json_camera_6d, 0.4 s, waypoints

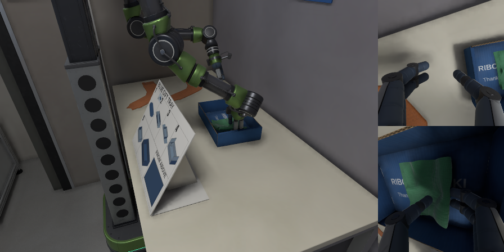R 192 0 1085, -2 59 80, 24 78 -57, 30, tips 0 -24 145, 12 23 146, -12 23 147. L 171 -240 1295, 34 76 56, -3 61 -79, 44, tips 0 31 146, 12 -30 147, -12 -30 147. Base. Camera 625, -4 -85 -53
{"right": {"position": [0.192, 0.000, 1.085], "rotation": [0.971, -0.179, 0.161, 0.239, 0.785, -0.572], "gripper": 0.030, "thumb": [0.000, -0.024, 0.145], "index": [0.012, 0.023, 0.146], "middle": [-0.012, 0.023, 0.147]}, "left": {"position": [0.171, -0.240, 1.295], "rotation": [0.941, -0.248, -0.229, -0.034, 0.606, -0.795], "gripper": 0.044, "thumb": [0.000, 0.031, 0.146], "index": [0.012, -0.030, 0.147], "middle": [-0.012, -0.030, 0.147]}, "base": [0.000, 0.000, 0.000]}

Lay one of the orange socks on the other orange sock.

{"right": {"position": [0.189, -0.057, 1.053], "rotation": [0.971, -0.178, 0.159, 0.236, 0.611, -0.755], "gripper": 0.031, "thumb": [0.000, -0.024, 0.145], "index": [0.012, 0.024, 0.146], "middle": [-0.012, 0.024, 0.146]}, "left": {"position": [0.171, -0.240, 1.295], "rotation": [0.941, -0.248, -0.229, -0.034, 0.605, -0.795], "gripper": 0.045, "thumb": [0.000, 0.031, 0.146], "index": [0.012, -0.030, 0.147], "middle": [-0.012, -0.031, 0.147]}, "base": [0.000, 0.000, 0.000]}
